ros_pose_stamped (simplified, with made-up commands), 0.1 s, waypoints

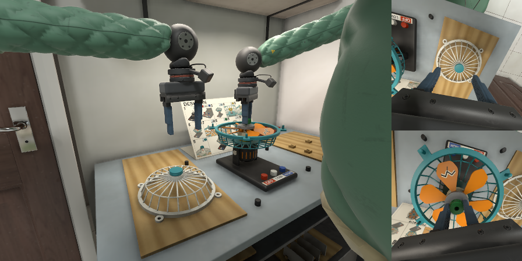R 664 -115 992, 0 -1 -100, -66 75 0, 30. L 543 149 1018, 0 0 -100, -25 97 0, 74. Base. Camera 66 250 1139, 93 -26 -26, -28 -96 -3
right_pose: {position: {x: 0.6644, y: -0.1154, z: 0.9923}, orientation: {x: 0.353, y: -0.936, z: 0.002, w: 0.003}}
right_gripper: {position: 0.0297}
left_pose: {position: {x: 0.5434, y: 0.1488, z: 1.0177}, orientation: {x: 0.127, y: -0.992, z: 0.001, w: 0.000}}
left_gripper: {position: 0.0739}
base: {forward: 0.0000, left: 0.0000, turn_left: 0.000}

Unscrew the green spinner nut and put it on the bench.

right_pose: {position: {x: 0.6647, y: -0.1151, z: 0.9953}, orientation: {x: 0.354, y: -0.935, z: 0.002, w: 0.003}}
right_gripper: {position: 0.0166}
left_pose: {position: {x: 0.5446, y: 0.1462, z: 1.0199}, orientation: {x: 0.124, y: -0.992, z: 0.001, w: -0.001}}
